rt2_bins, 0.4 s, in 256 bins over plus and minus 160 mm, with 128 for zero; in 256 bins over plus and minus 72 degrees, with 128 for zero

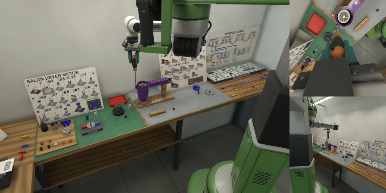R 666 -254 339, 0 0 -100, -100 -1 0, 33. Base. Camera 268 768 793, 26 -79 -55, -96 -29 -3

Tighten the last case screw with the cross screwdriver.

0 126 126 128 127 128 217 190 128 128 128
